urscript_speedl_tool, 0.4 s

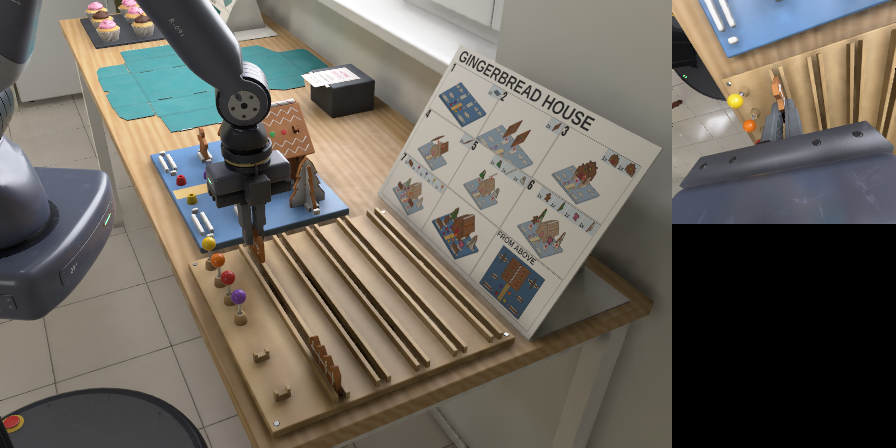R -120 560 791, 0 100 0, 89 0 45, 7. Base. Camera 620, 0 57 83, 100 -1 0

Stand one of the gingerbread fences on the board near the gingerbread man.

speedl(in_tool([0.121, -0.014, -0.076, 0.00, 0.00, 0.00]), a=5)
rq_move(240)
set_base([0.000, 0.000, 0.000])
